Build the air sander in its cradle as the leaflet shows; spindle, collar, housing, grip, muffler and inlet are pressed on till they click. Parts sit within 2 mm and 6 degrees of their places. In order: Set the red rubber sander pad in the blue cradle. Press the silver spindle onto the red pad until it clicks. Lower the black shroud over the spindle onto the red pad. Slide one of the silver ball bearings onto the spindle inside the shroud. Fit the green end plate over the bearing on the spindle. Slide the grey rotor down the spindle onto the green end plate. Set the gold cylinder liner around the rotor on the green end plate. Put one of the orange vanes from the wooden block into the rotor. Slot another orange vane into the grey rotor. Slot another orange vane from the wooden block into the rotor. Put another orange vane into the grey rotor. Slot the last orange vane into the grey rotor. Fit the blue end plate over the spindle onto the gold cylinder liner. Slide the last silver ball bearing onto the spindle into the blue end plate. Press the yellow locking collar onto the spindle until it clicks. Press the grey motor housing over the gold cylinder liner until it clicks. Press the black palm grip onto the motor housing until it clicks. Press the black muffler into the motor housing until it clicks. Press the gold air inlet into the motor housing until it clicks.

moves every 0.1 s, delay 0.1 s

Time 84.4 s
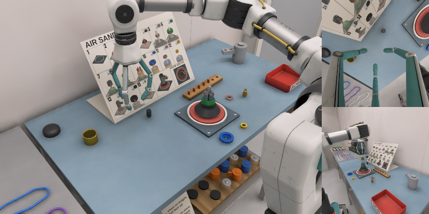C539 R473644435501600499582498442060t500464700i531518700m469518699e554582461

R432524477501493502500
R436527479501493501500
R448529482501494501500
R461527487
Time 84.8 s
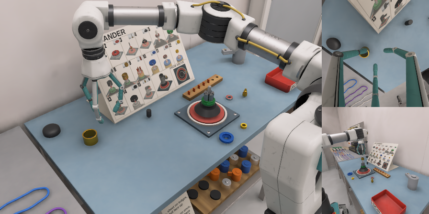C539 R452652428501600499586499449060t500464700i531518700m469518699e536587444

R476523491
R487518495
R495513498501499501500
R498509499
